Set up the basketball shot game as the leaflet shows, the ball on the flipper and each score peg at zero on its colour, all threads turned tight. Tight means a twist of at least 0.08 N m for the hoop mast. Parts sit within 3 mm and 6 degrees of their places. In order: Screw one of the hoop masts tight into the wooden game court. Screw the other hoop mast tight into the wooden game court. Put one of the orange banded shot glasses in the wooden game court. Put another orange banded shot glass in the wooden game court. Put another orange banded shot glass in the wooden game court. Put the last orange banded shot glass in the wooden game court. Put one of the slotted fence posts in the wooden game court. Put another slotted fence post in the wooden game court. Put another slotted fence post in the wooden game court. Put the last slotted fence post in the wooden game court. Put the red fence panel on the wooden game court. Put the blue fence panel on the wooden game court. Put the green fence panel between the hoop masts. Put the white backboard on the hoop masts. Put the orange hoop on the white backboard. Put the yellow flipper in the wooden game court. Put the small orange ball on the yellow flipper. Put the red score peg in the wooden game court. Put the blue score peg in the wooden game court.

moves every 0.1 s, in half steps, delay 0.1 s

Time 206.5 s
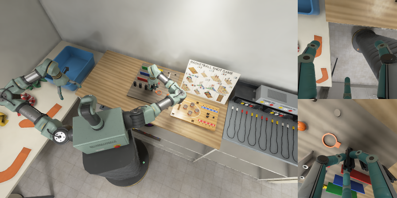C561 R512799448500600500406500535014t500488644i516506645m485506645e558748394 L360737405500600500597500523142t500582647i571459647m429459647e307691360

R610474482
R627484480500502500500
R635488478i487498494
R637490477
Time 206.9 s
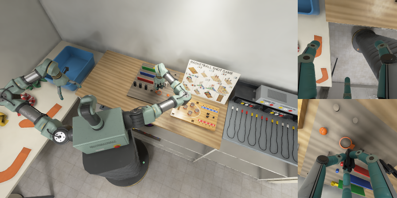C561 R528794446500600500406500535014t500488644i516506645m485506645e565741386 L360737404500600500597500523142t500582647i571459647m429459647e307691360

R637490472
R634490467
R633490461
R630490455
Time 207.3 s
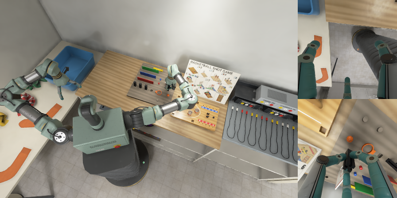C561 R554793442499600500407499535014t500489644i515506645m485506645e572728372 L360737405500600500597500523142t500582647i571459647m429459647e307691360

R629490449501502497500m513498494
R626488444e510450454
R624488439500502496500
R619488434
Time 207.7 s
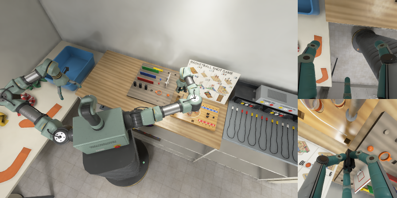C561 R574792435500600500407500536014t500489644i515506645m485506645e574720365 L360737404500600500597500523142t500582647i571459647m429459647e307691360

R619490430
R617490426500500496500
R616490424
R611496427500500496500
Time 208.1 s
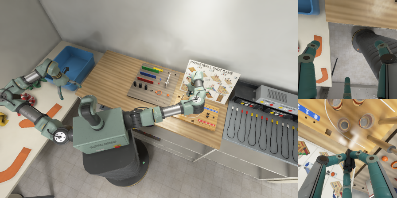C561 R594790424501600500407501536014t500489644i516506645m485507645e575713359 L360737404500600500597500523142t500582647i571459647m429459647e307691360

R591520440498502496500
R565546455
R535558475
R514548488i486498494m514497494
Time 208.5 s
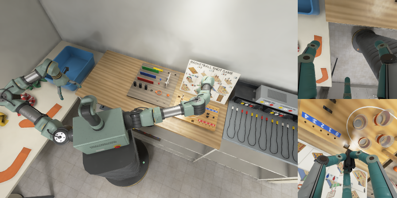C561 R612795414503600499407503537014t500489644i516506645m485507645e575714357 L360737404500600500597500523142t500582647i571459647m429459647e307692360

R502528495
R496512497
hold
R496498497
